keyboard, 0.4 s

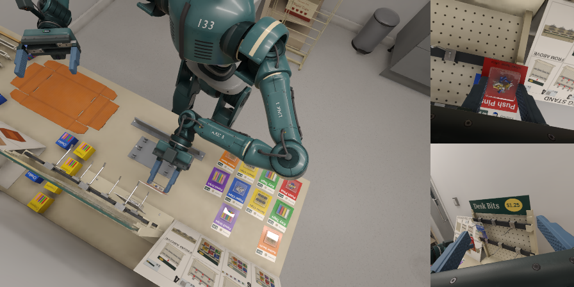R -379 467 388, 17 -1 -99, -99 -1 -17, 110. L -107 661 152, -42 37 -83, 89 -1 -46, 48. Base. Camera 878, 8 91 40, 100 -9 0

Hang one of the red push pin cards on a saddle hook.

L> a50 r32 w21 k10 j6 x10
